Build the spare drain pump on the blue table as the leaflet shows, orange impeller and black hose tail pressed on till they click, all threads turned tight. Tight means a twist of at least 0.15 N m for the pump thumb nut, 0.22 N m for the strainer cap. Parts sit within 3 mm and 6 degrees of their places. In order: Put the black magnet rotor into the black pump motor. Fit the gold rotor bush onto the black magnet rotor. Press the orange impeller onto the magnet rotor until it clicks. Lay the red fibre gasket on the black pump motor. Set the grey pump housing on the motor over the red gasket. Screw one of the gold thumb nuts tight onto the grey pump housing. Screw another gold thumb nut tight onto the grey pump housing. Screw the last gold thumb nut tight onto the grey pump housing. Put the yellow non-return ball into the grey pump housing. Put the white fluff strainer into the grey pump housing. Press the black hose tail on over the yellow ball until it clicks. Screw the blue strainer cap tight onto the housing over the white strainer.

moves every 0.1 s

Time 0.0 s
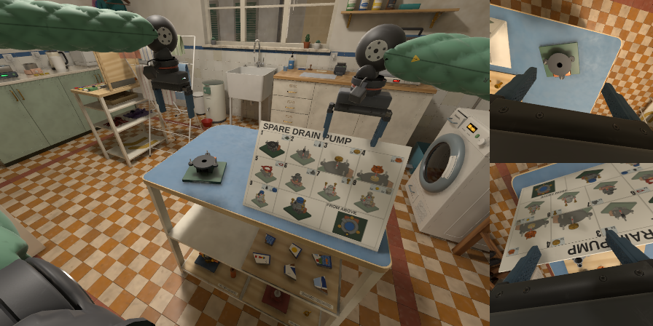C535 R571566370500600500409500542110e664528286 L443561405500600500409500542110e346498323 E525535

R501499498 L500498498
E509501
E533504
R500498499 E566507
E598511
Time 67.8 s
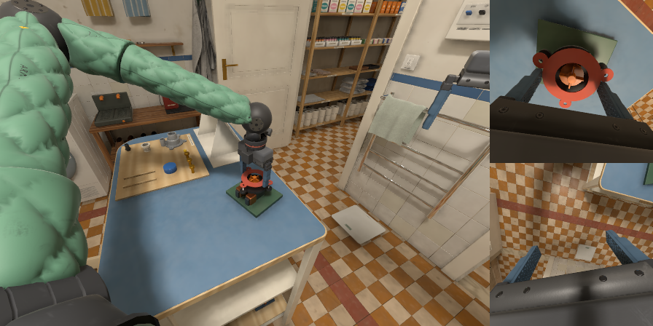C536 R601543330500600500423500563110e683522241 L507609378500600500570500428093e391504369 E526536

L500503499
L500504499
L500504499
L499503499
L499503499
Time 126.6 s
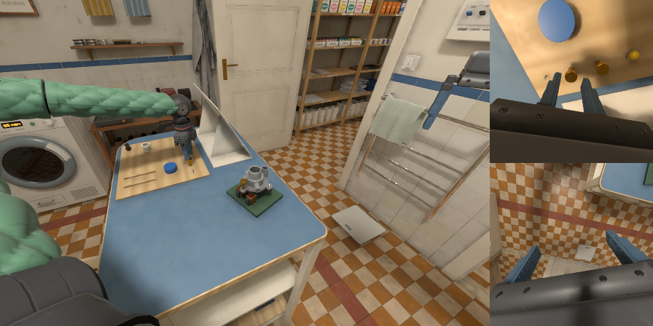C536 R602543330500600500423500563110e684522241 L439617423500600500506500600034e346530342 E526536

L500508499
L500506499
L500504499
L500501498
L500499498
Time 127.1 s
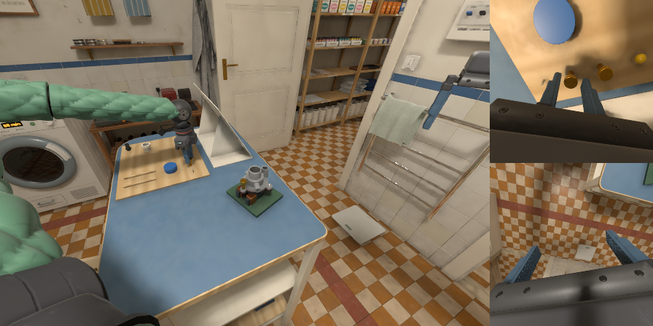C536 R602543330500600499423500563110e684522241 L439621423500600500506500600034e347530343 E526536

hold
L500498499500500500478
hold
hold
hold
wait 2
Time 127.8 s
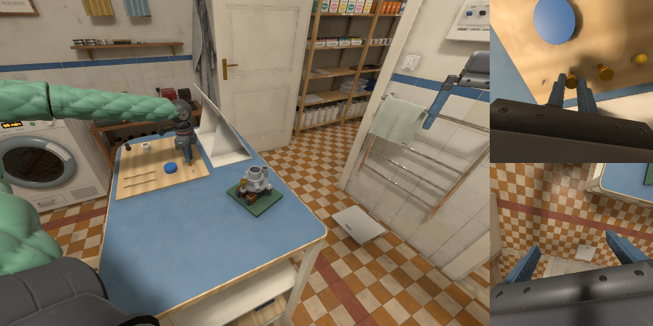C536 R602543330500600500423500563110e684522241 L439621423500600500506500600020e347530343 E526536

L501490498500500500490
L501479498
L502463496500497500500e501494499
L505452492500493500500e500491497
L512448481500484500500e502488498
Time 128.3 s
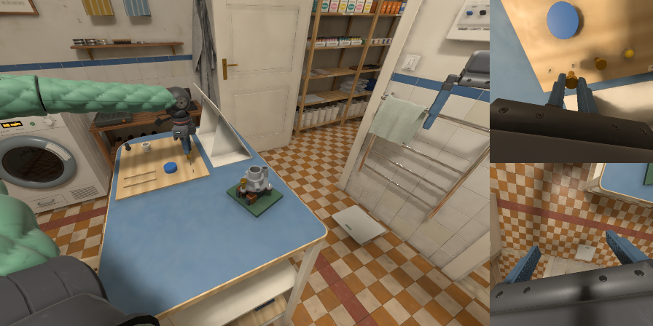C536 R602542330500600499423500563110e684522241 L440608421501600500501500600020e345529340 E526536

L521450470500475501500
L529463463500468501500
L534476460500463500500
L537485460499460500500
L539490460499458499500e525464511
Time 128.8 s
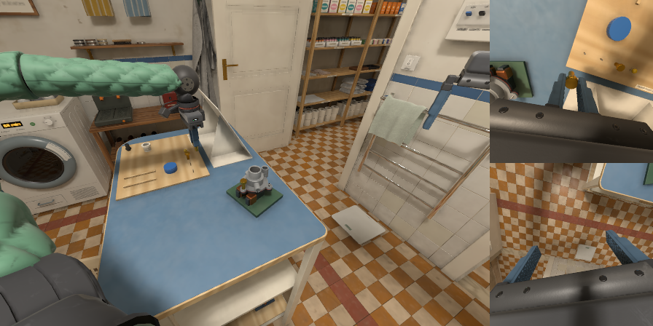C536 R602543331500600500423500563110e684522241 L454590405500600501449499586020e347518340 E526536

L541493462500458499500
L544492464500458499500
L548491466500457500500
L552492468499456500500e552453520
L554492471499455499500
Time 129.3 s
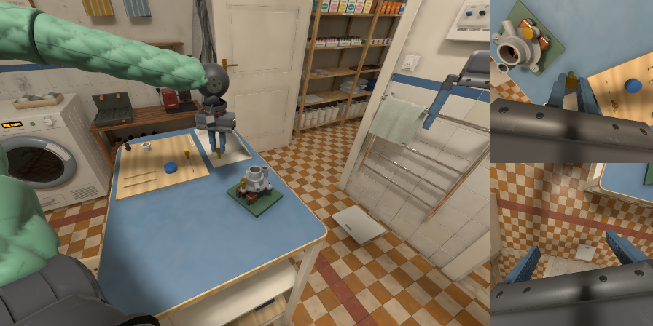C536 R602542331500600500423500563110e683522241 L481586385499600500401499515020e366495346 E526536

L556493475500454499500
L558493478500454499500e570454514
L559499481500456499500e566477523
L560509484500459499500e558508538
L549524489500467499500e545531545
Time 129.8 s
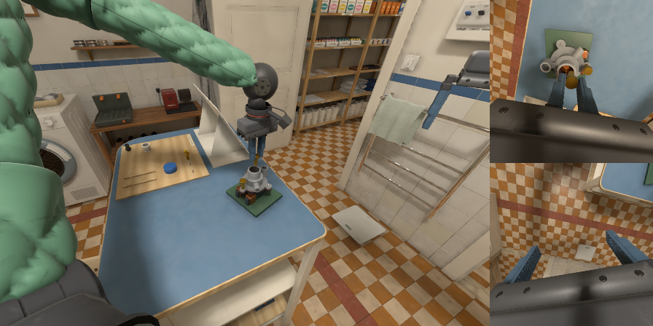C536 R601543331500600500423500563110e683522242 L512585374499600500423499436020e398479357 E526536

L530536495500476499500e534533538
L513535498500486499500e524522524
L504526498500494499500
L500514498
L499505498
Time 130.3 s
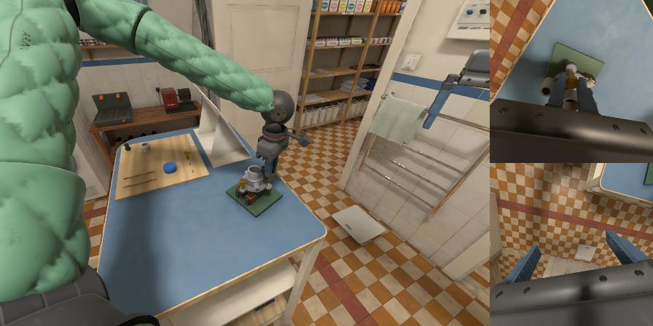C536 R601542330500600500423500563110e683522241 L520600373500600500440500420020e407487366 E526536

hold
hold
L500499500
hold
hold
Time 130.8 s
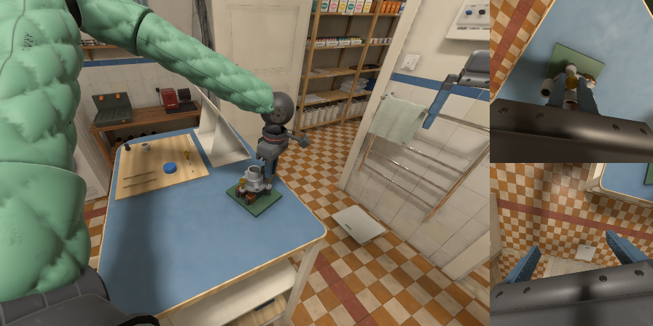C536 R601543330500600500423500563110e683522241 L520600373500600500440500420020e408488367 E526536

L499499500
hold
hold
hold
L499500499
L499502499501500500500
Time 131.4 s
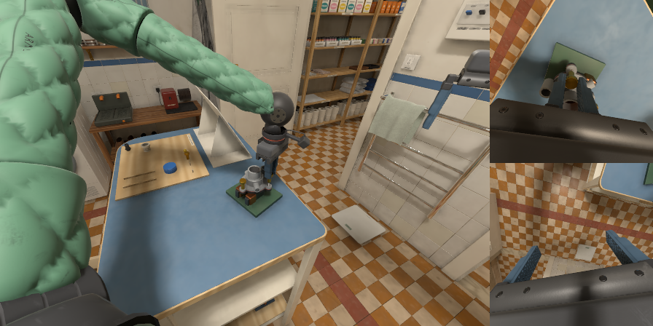C536 R601542330500600500423500563110e683522241 L520601373500600500440500420020e408488367 E526536

L499503499
L499503499
L499504499
L499504499
L499504499
